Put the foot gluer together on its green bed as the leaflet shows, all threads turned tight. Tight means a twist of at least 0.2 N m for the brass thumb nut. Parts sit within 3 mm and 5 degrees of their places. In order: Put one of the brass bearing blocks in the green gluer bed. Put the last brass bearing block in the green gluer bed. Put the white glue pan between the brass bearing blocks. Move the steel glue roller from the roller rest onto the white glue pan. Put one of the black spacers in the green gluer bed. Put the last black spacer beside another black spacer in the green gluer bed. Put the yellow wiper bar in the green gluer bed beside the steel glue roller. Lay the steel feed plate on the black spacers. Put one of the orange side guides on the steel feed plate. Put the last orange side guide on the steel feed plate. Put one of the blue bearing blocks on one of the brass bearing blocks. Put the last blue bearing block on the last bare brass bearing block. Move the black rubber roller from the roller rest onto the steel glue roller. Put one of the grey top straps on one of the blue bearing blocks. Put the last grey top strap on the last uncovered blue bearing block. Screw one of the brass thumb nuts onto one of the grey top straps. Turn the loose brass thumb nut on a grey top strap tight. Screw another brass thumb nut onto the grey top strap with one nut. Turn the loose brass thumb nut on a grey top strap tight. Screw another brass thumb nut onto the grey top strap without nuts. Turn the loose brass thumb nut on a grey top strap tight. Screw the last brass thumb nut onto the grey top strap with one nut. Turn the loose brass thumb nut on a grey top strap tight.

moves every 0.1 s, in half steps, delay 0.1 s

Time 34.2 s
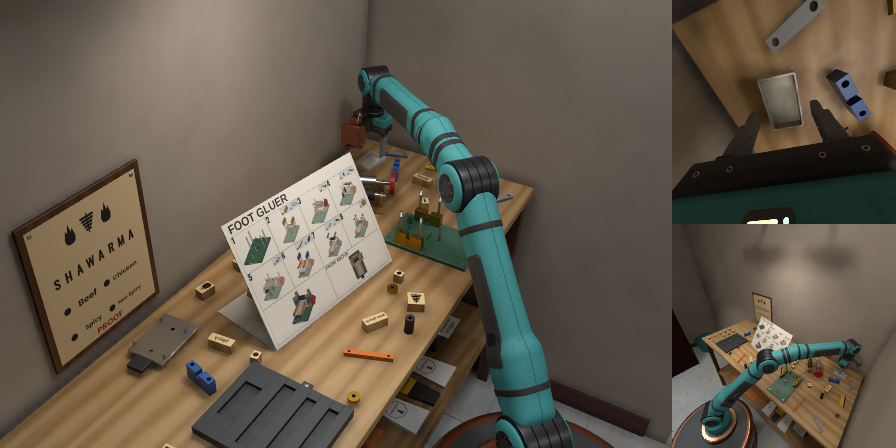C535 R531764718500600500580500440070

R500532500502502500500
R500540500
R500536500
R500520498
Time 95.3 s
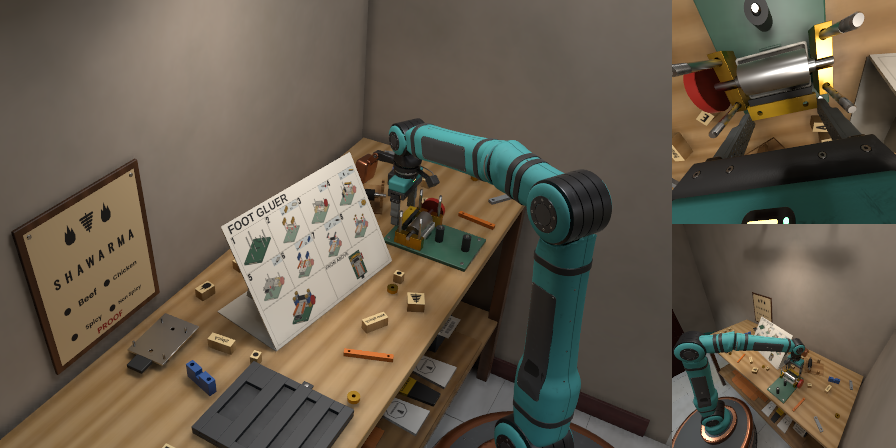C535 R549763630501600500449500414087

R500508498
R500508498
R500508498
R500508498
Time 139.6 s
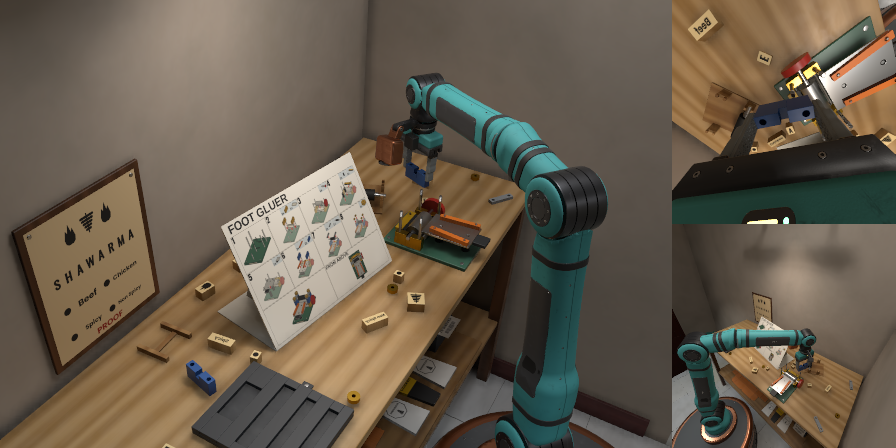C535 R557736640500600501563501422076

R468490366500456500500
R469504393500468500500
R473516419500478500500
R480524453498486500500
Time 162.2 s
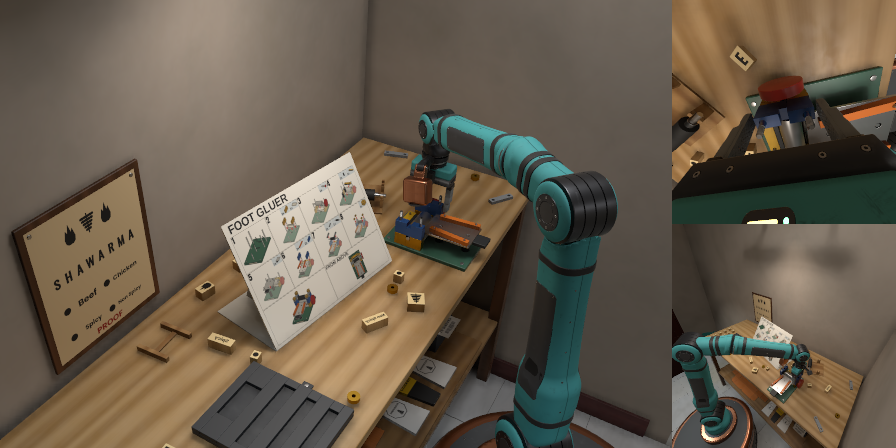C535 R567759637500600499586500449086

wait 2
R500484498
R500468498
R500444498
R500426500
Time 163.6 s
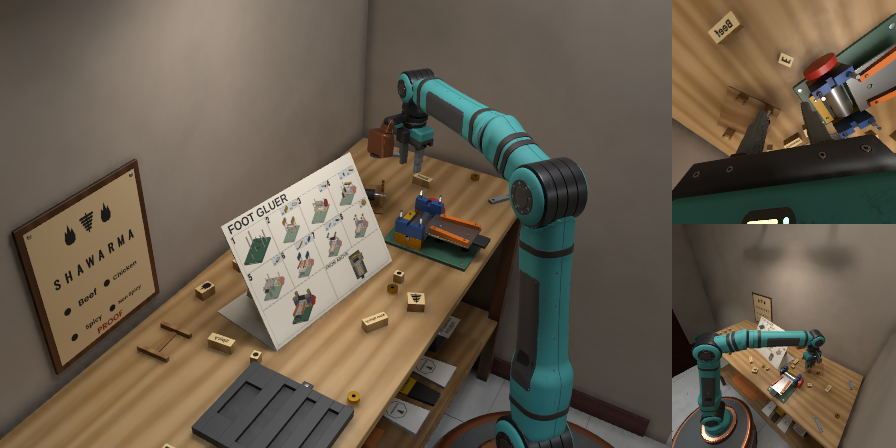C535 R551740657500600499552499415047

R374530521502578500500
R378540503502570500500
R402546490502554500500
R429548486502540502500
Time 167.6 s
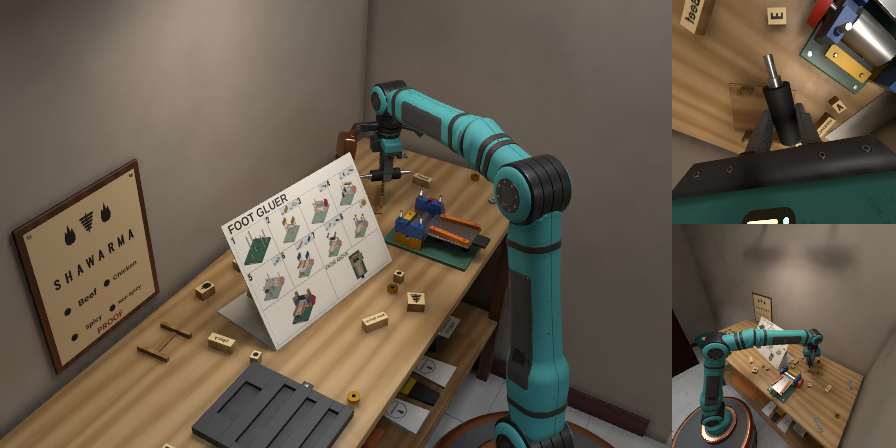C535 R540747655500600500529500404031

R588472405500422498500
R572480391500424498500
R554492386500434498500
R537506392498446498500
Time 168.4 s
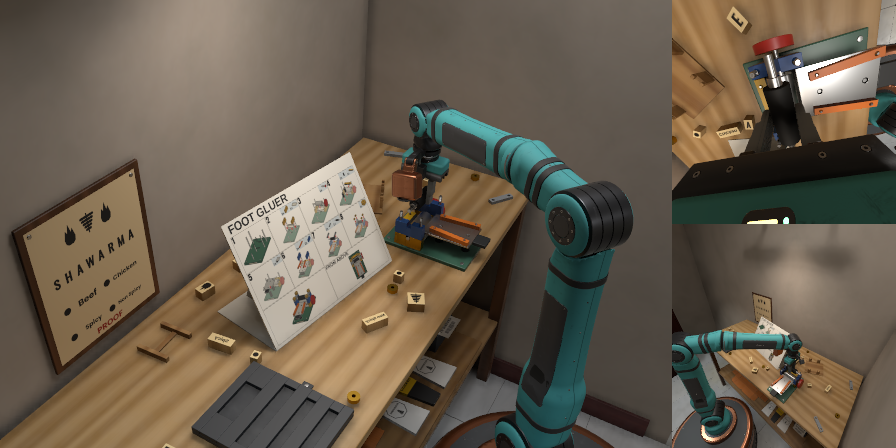C535 R559749624500600501586500448031

hold
hold
R500498498
hold
hold
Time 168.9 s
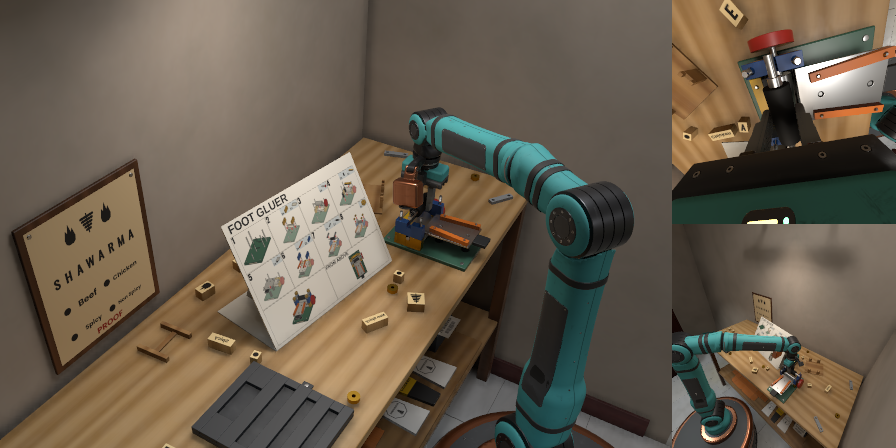C535 R559751624500600501586500449031

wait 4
R500498498
R500502498
R501508496
R501510496
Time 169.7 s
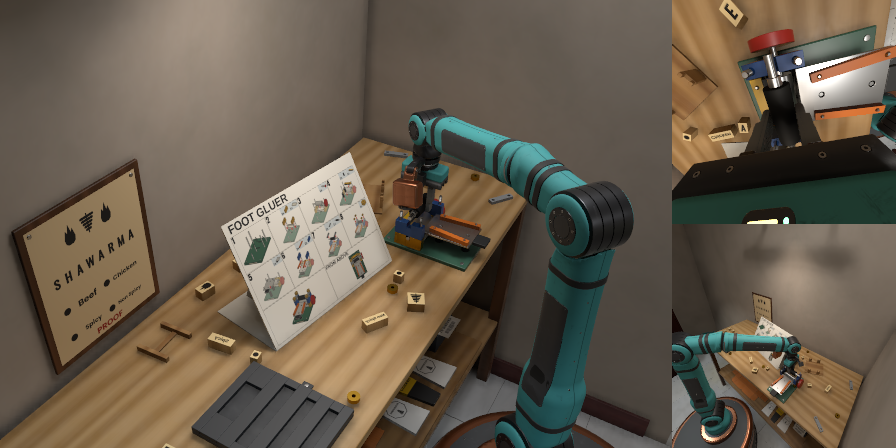C535 R559752624500600501586500449031

R501510496
R500508498
R502508498
R502508498
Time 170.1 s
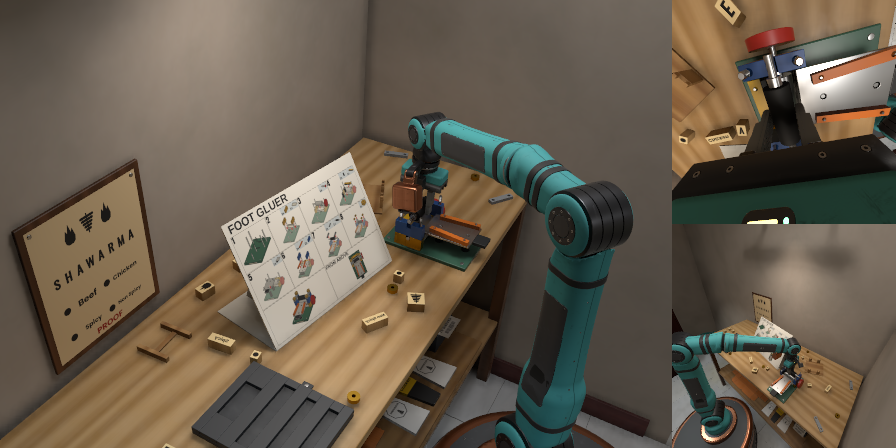C535 R559754624500600501586500449031

R500510498
R500510498
R500510498
R501508496
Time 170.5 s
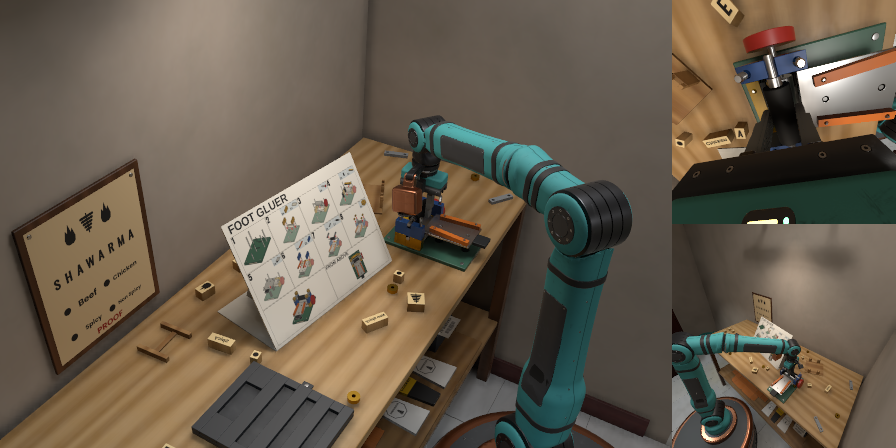C535 R559757624500600501586500449031

R501506496
hold
hold
R502498498500500500500
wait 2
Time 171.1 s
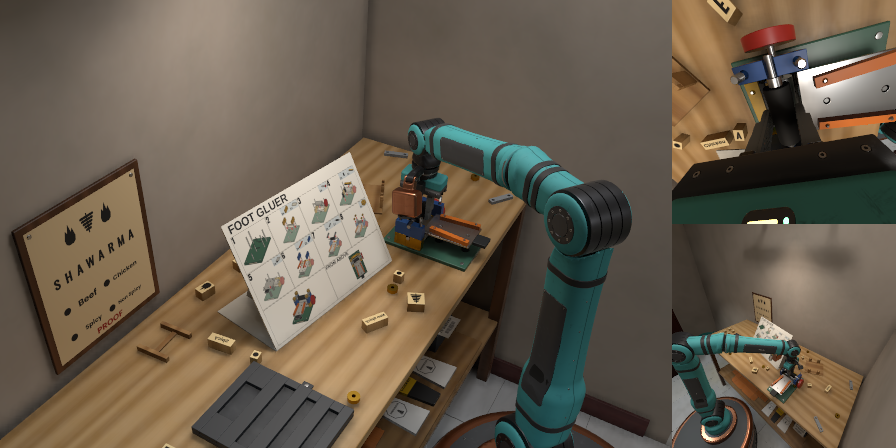C535 R559758624500600500586500449031

hold
R500496498
hold
hold
hold
R501498496500500500510
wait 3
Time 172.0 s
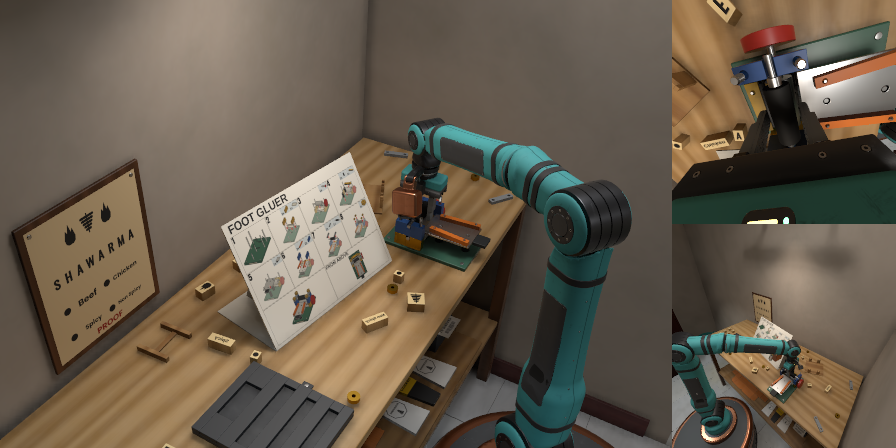C535 R559758624500600500586500449041

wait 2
R500484498
R500470498
R500452500500502500500
R501440508502506500500
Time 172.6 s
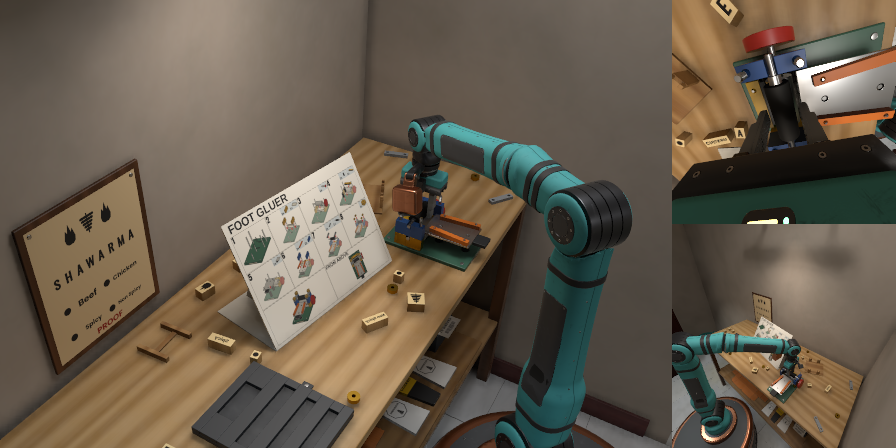C535 R559754624500600500586500449041

R499436534502512502500
R499442563502518502492
R500460601501528504500
R500476627503536505500
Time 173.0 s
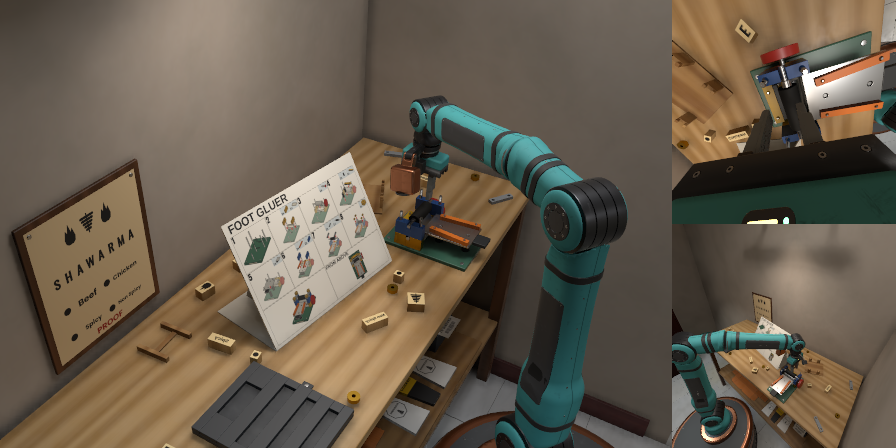C535 R559745632499600501581501442033

R500492645505546505500
R499502649507550505500
R501510652509554505500
R501514652509556505500
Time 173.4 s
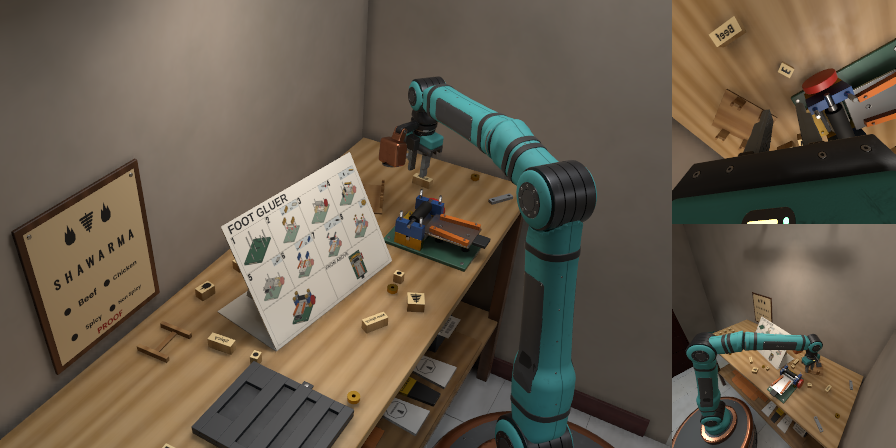C535 R559744658497600504562505421033

R501518652512558504500
R501520652512558504500
R501520650512558504500
R503520652512556504500
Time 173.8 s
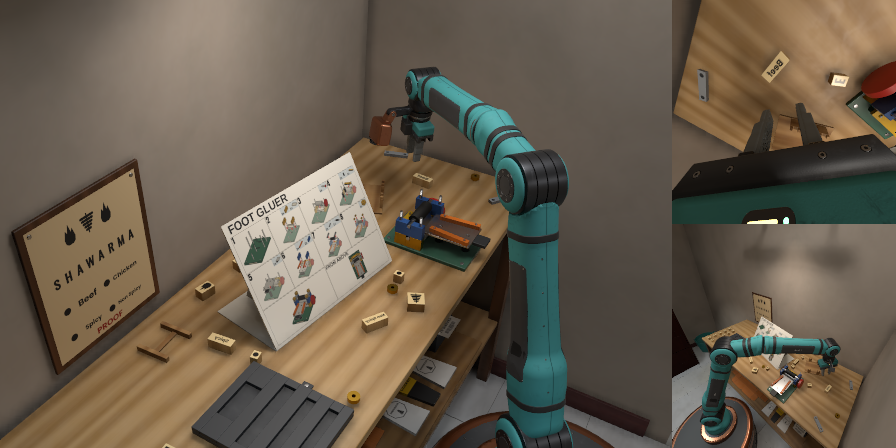C535 R559747685497599510530511405033

R503524650512554502500
R502528648510550499500
R501536635508544499500
R502540619508536499500
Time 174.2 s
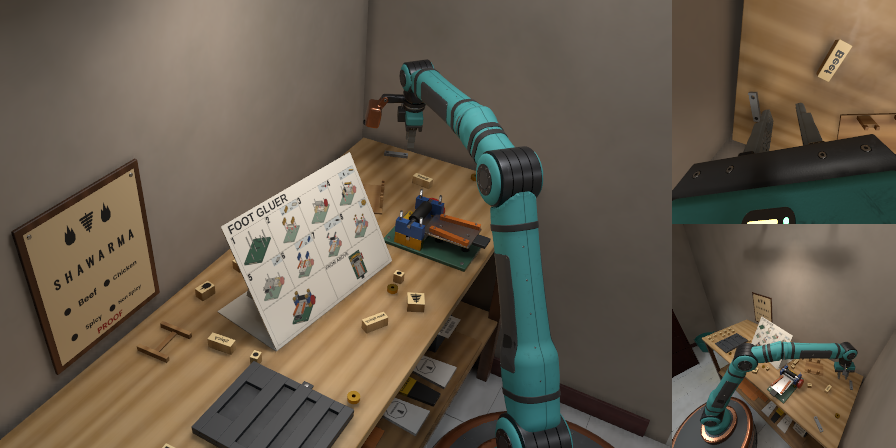C535 R559752713501599516497516401033

R501542591508526499500
R501540563506518499500
R501534536504510501500
R501526518502506500500
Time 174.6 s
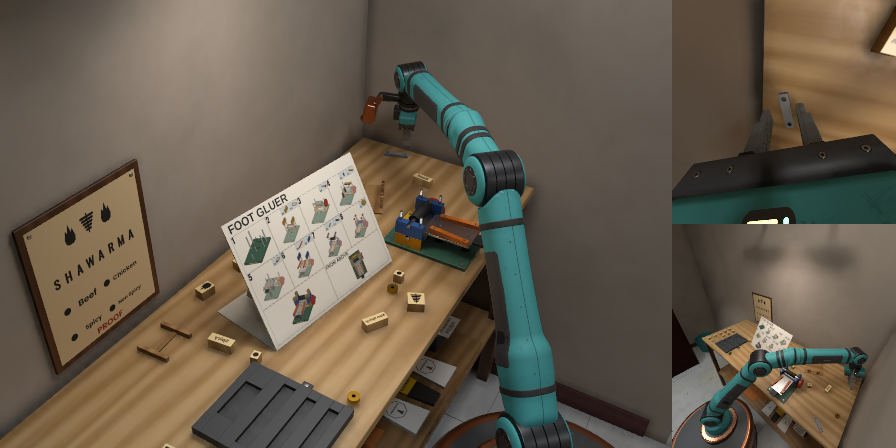C535 R559760729504598519481519404033

R501514506502504500500
hold
hold
hold
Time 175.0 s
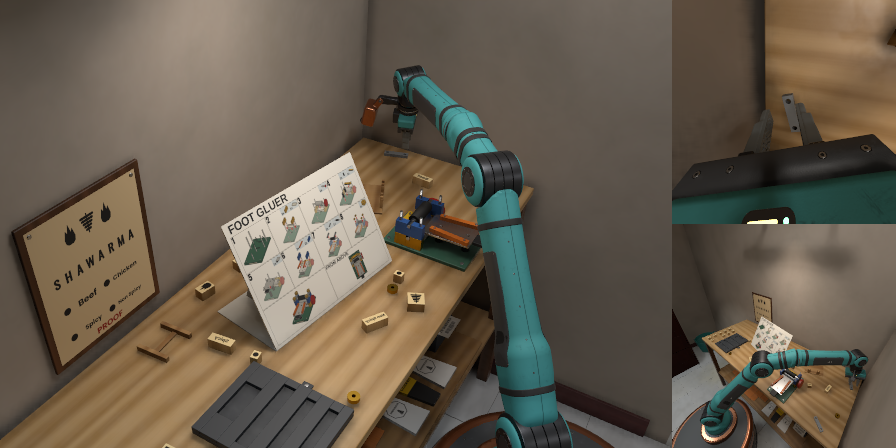C535 R559763731504598519479520404033

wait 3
R498510498
R496524499500498500500
R496538499
R498542500
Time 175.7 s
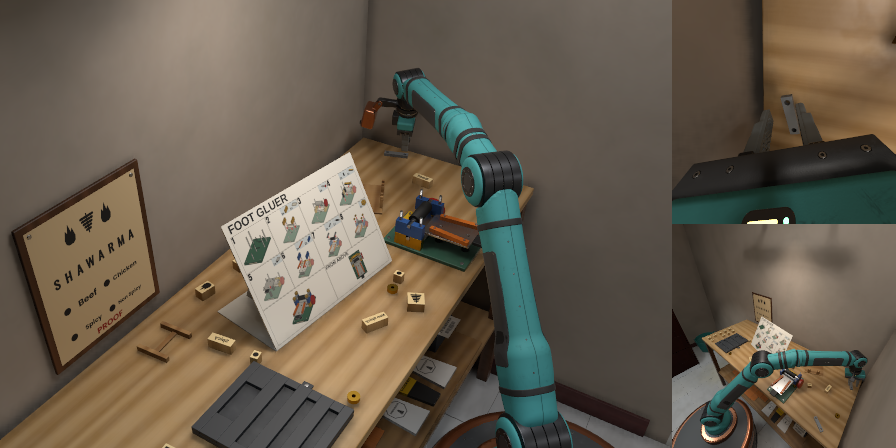C535 R559767731504598519479520404033

R500538498
R500528498
hold
R503504496
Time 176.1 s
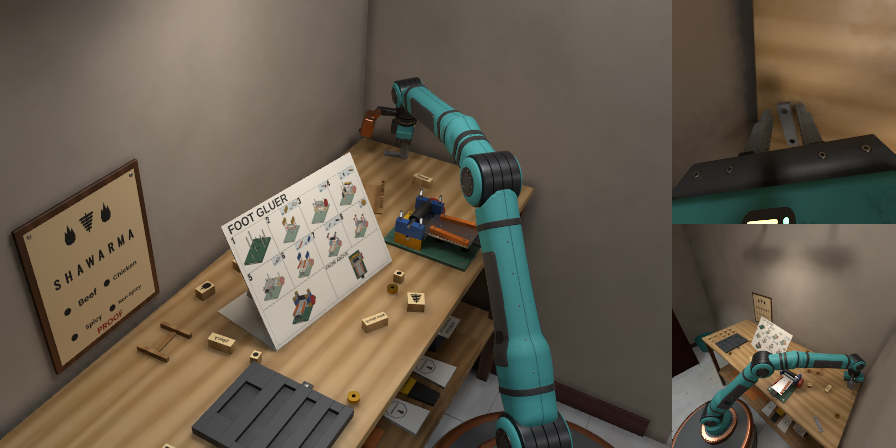C535 R558773731504598519480520404033

hold
hold
R500496498
R500496498500500500475
hold
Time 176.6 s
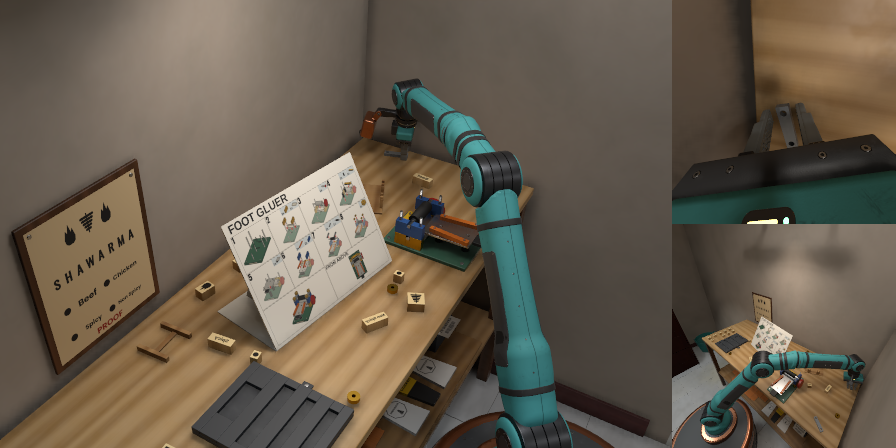C535 R559774731504598519480520404033

R500496498
hold
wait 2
R500484498
R501468496
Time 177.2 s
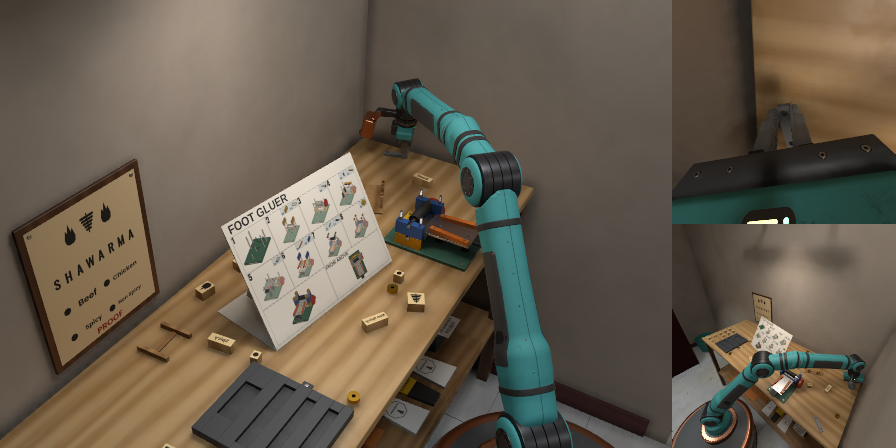C535 R559774731504598519480520404017

R501446494500502500500
R502430488500508500500
R498422467500524500500
R496424439498542500500
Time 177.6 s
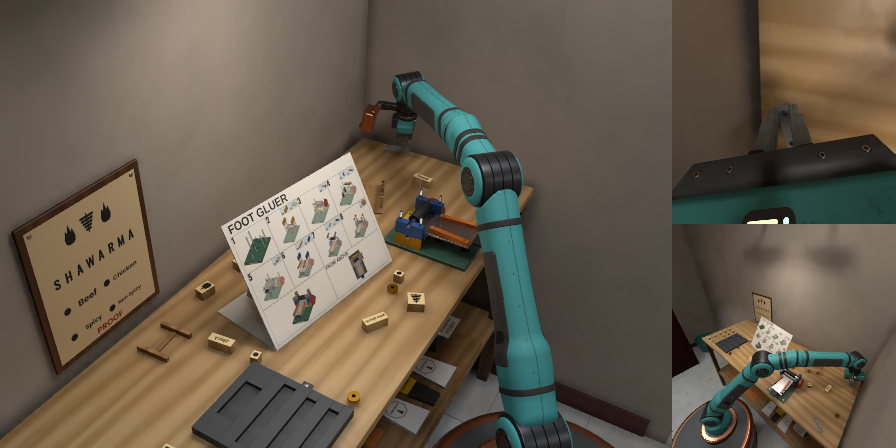C535 R559766730504598519478520404017

R494432410498562502500
R493444392498574502500
R493456388497580504500
R493464392495582503500
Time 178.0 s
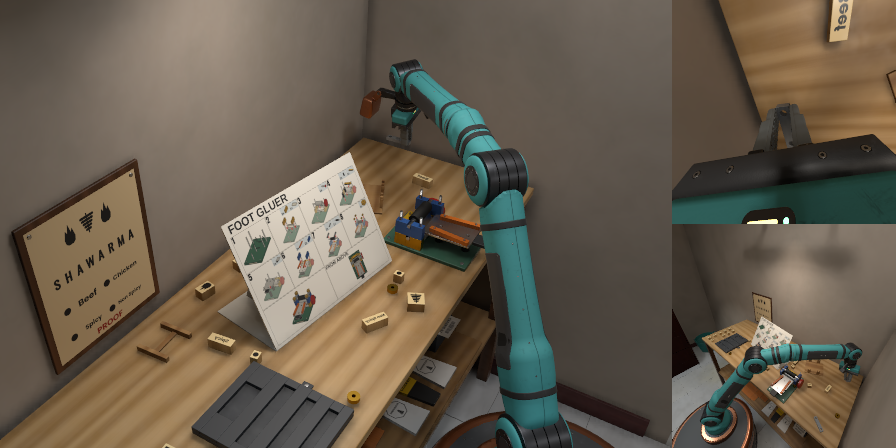C535 R558755717510598516447518417017

R494472398495582503500
R491476402497584504500
R493478404497584504500
R493476406499584504500
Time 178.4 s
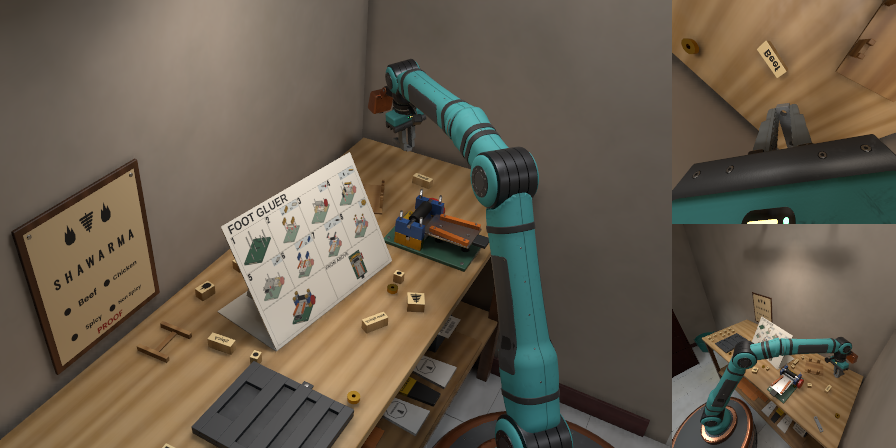C535 R556750698514599507412515454017

R493478408499582504500
R490480410499582504500
R492482412499582504500
R492482414499584504500
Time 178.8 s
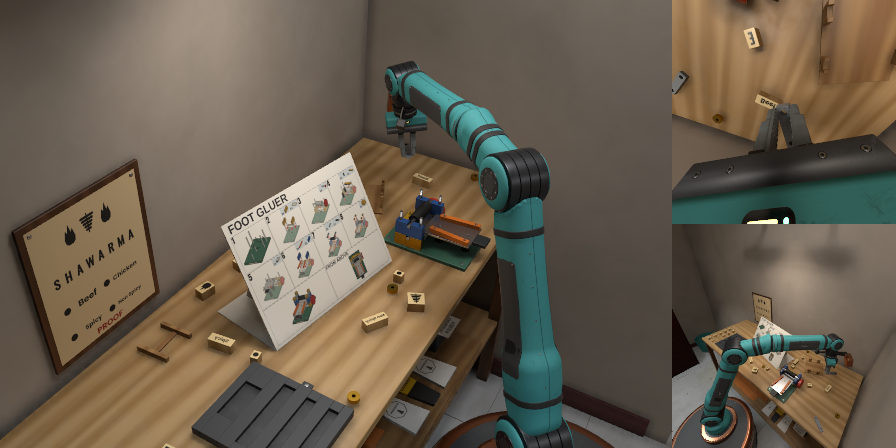C535 R555746682513599500401513504017

R492482414501584504500
R490480414501582504500
R490480414502582502500
R490480414502582502500
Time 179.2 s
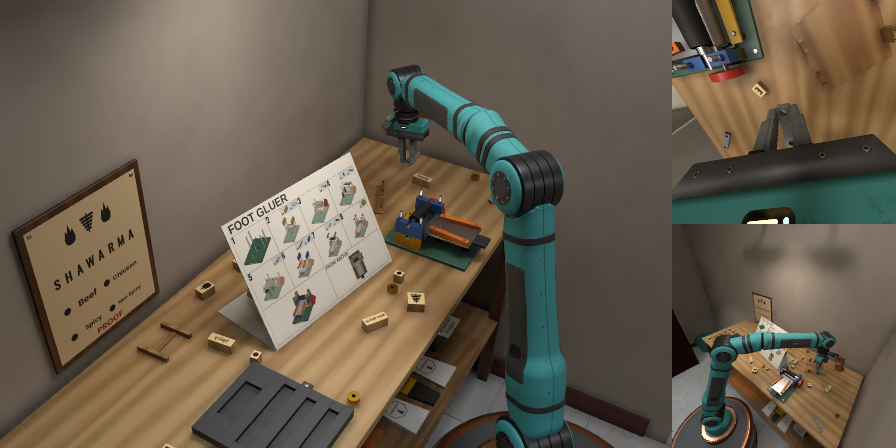C535 R553743667509599495416510554017

R490480412502582502500
R490480410504582503500
R491482408504584503500
R491482406504584501500
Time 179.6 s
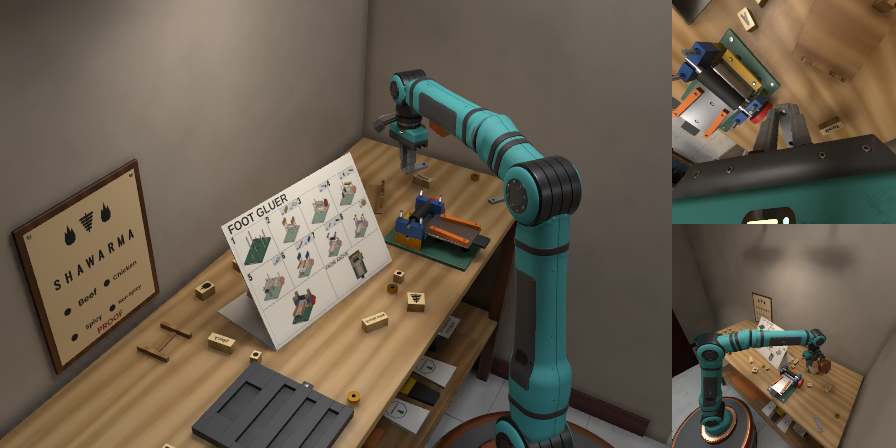C535 R551740649503600494460507591017

R489484402504582501500
R490486396504582501500
R489492391504578501500
R489498391502572500500
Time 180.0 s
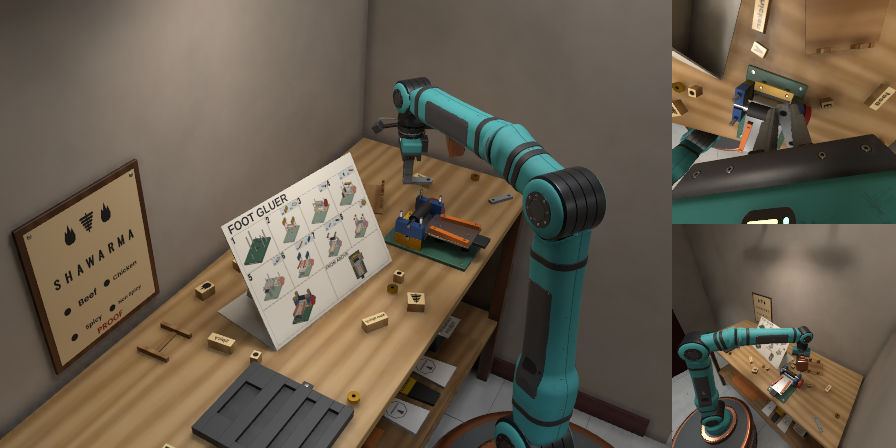C535 R550738634500600495505505600017

R491508406500558500500
R494518425500546500500
R497524451500532500500
R498524471500520500500
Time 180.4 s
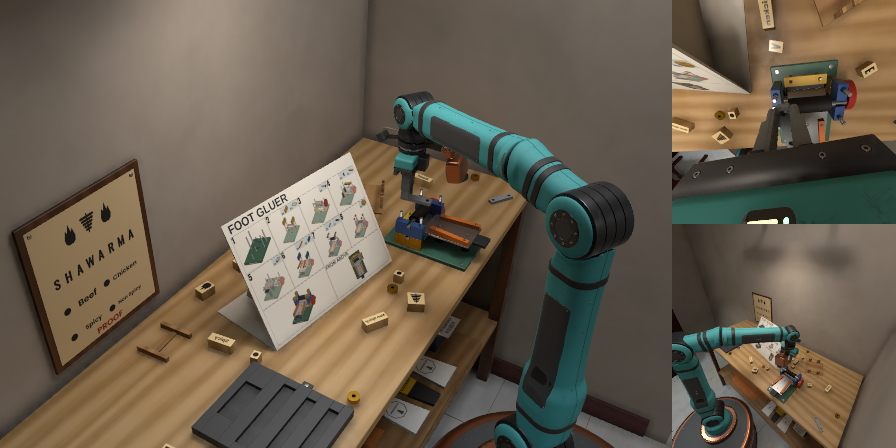C535 R548740617499600497543503590017

R500516488500510500500
hold
hold
hold
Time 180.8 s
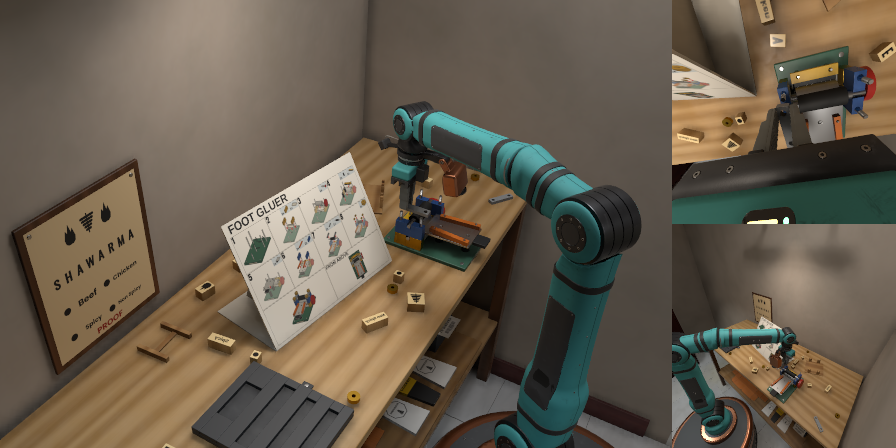C535 R548743613499600497551503586017

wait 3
R500498498
R496500499
R494502501
R494502503
R494502503
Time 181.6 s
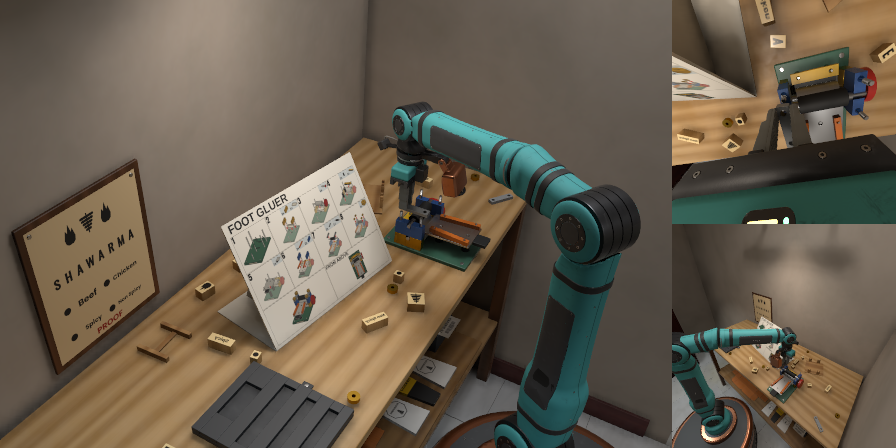C535 R547744614499600497551503586017

R494502503
R494504501
R496506499
R498508498
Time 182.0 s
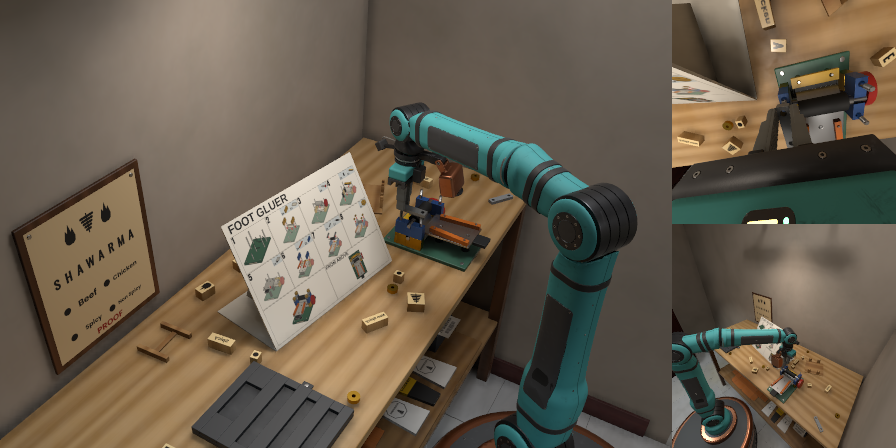C535 R546745615499600497551503586017

R500510498
R500510498
R500510498
R501510496
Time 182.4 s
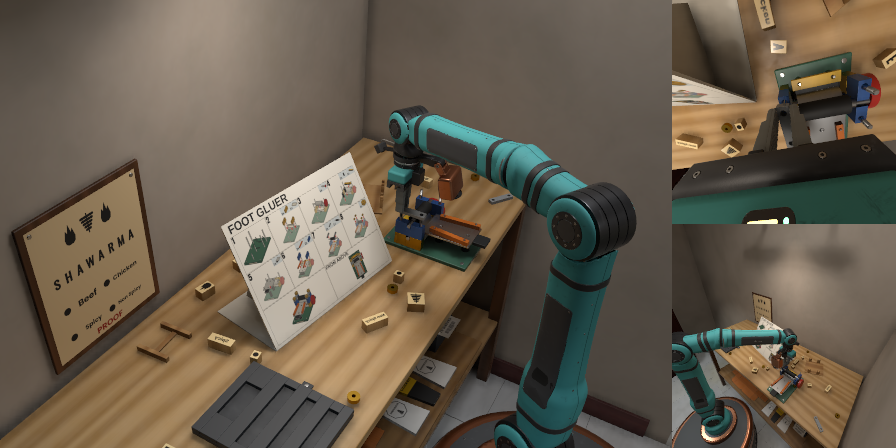C535 R546747615499600497551503586017

R503512496
R503512496
R500510498
R500510498
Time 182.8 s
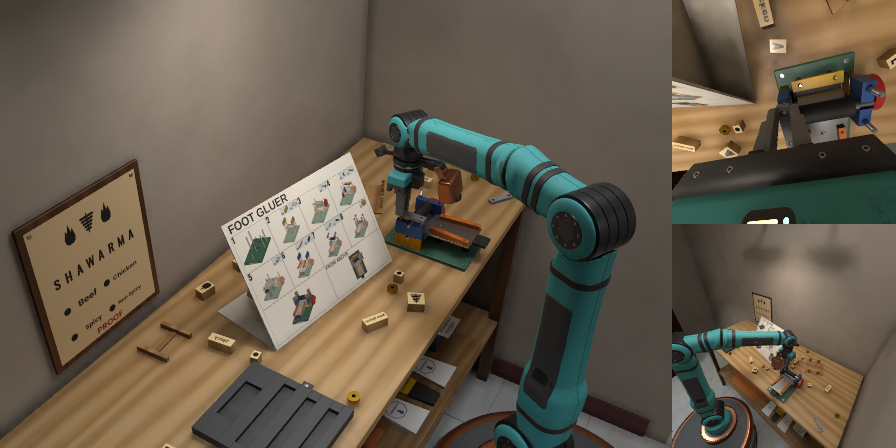C535 R546749615499600497551503586017

R500510498
R500512498
R500514498
R500510498
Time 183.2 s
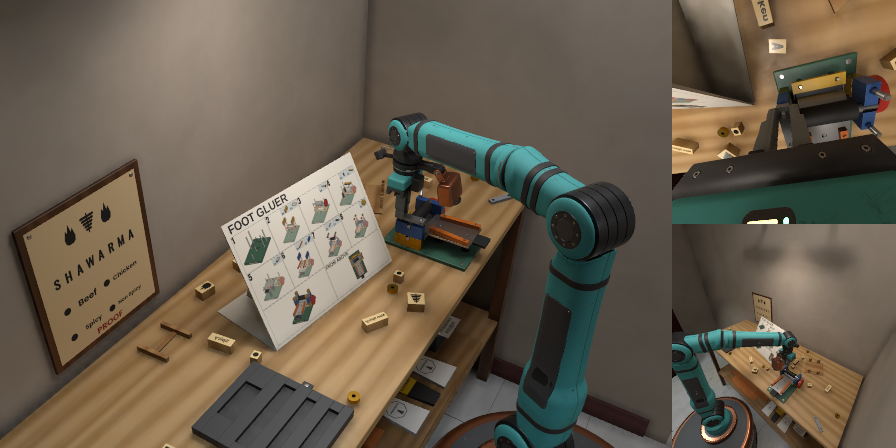C535 R546752615499600497551503586017

hold
hold
R500498498
hold
hold
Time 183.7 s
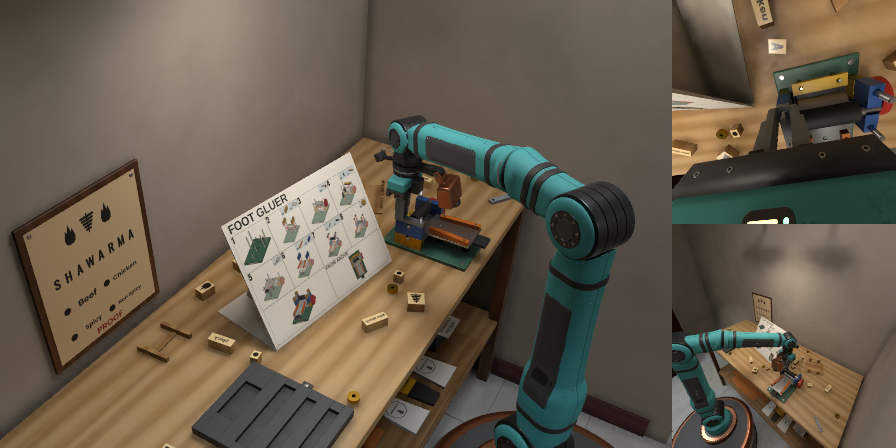C535 R546753615499600497551503586017

hold
R500498498500500500510
hold
hold
hold
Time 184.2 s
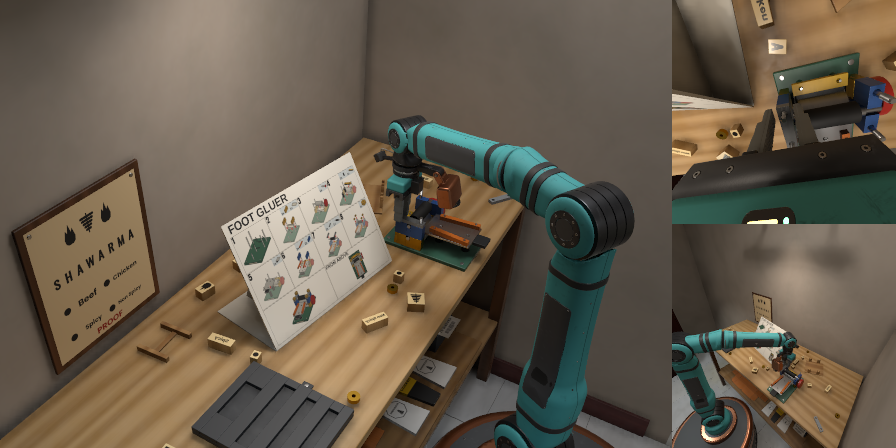C535 R545753615499600497551503586027

R501484496
R501472496
R505454497500496500500
R512446500500490500500
R540446506500476500500
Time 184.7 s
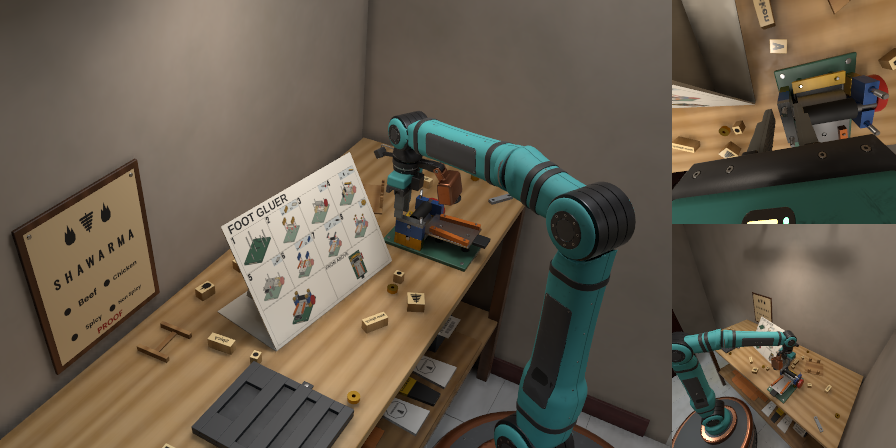C535 R546749615499600497550503586027

R571456514502460500540
R598474522502442500540
R611488530502430498540
R612502534502424498539
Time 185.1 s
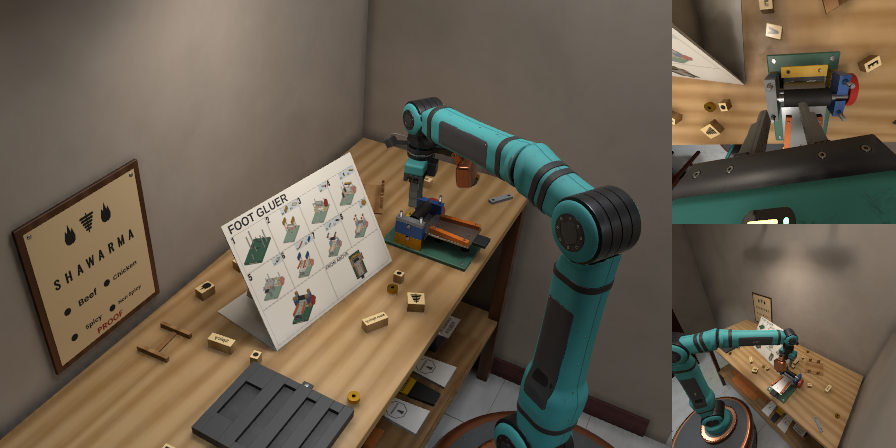C535 R556741617499600497530503595052

R608508537502420498500
R601512540502420498500
R593514543502420498500
R589514545502420498500
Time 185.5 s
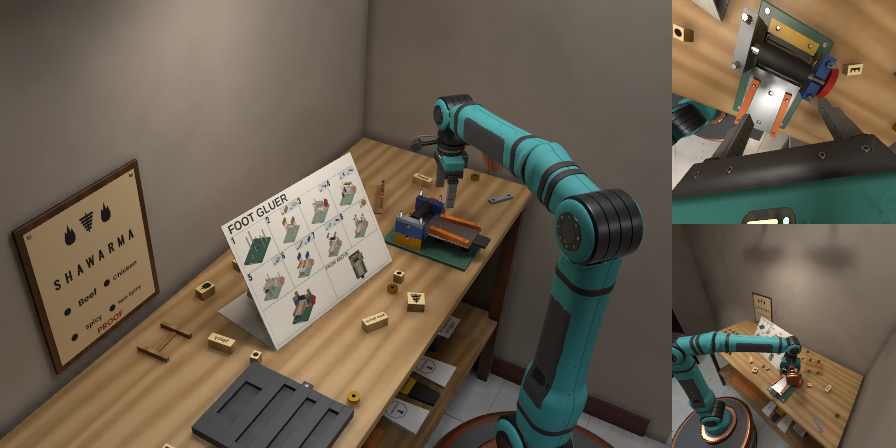C535 R575742624500600498481502598091

R584514546502420500500
R580514549502420500500
R578514551502420500500
R575516555502420498500
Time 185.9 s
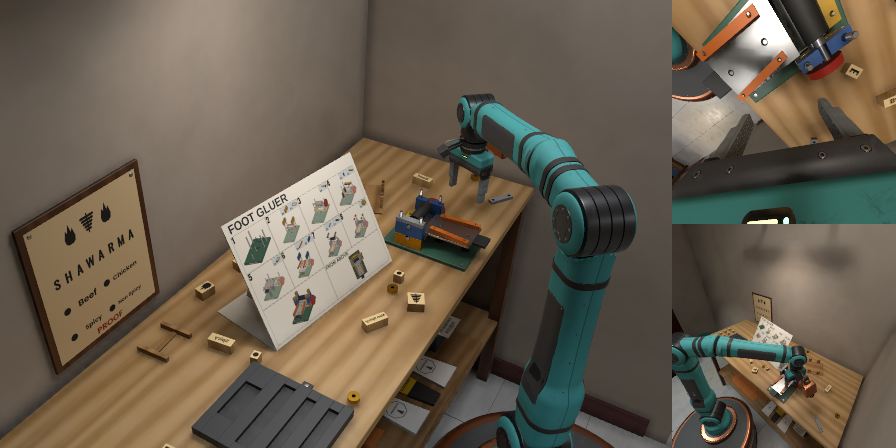C535 R591745633501600499436501577091

R573516559502420498500
R572516563502420500500
R569518568500420500500
R570522574500420500500
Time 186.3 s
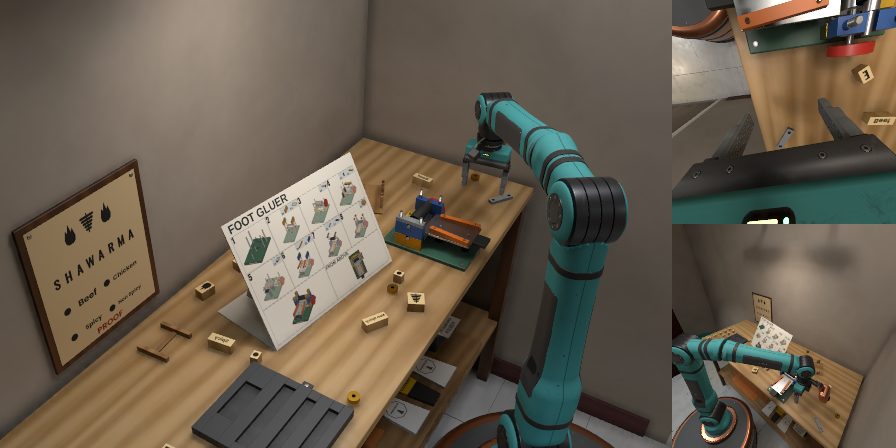C535 R604748644501600500407501536091

R570528580500420500500
R567534582502424500500
R562538579502432500500
R549542567500446500500
